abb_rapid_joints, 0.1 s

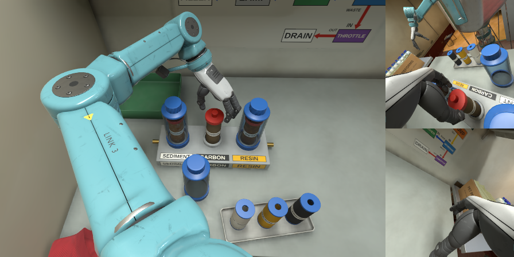R joints 96 37 -89 124 54 -89 87, 460 -105 258, 0 0 -100, 100 0 0, 96, tips 15 -12 123, 21 106 124, 4 106 125. L joints 74 71 -74 75 122 -83 -91, 435 427 184, 0 0 -100, 0 100 0, 62, tips 15 -8 125, 21 -86 126, 4 -85 125. Torso joints 348. Base. Camera 71 256 671, 48 32 -82, 53 -85 -2
T_ROB_R: MoveAbsJ [95.6,36.6,-88.9,123.8,53.8,-89.0,87.2], vmax, fine, tool0;
T_ROB_R: g_MoveTo 96.0;
T_ROB_R: Set_thumb [15.0,-12.0,123.1];
T_ROB_R: Set_index [21.2,105.6,124.3];
T_ROB_R: Set_middle [4.0,106.3,125.3];
T_ROB_L: MoveAbsJ [74.5,71.2,-74.3,75.0,121.8,-83.4,-91.2], vmax, fine, tool0;
T_ROB_L: g_MoveTo 62.1;
T_ROB_L: Set_thumb [15.4,-8.2,124.5];
T_ROB_L: Set_index [20.8,-85.8,125.5];
T_ROB_L: Set_middle [4.3,-85.0,125.2];
Set_torso [347.9];
Set_base [0.0,0.0,0.0];

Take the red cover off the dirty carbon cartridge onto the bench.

T_ROB_L: MoveAbsJ [72.9,70.8,-74.4,74.4,121.8,-82.0,-92.4], vmax, fine, tool0;
T_ROB_L: g_MoveTo 52.1;
T_ROB_L: Set_thumb [15.4,-18.2,124.5];
T_ROB_L: Set_index [20.8,-79.8,125.5];
T_ROB_L: Set_middle [4.3,-82.0,125.2];
Set_base [0.1,-0.1,0.0];
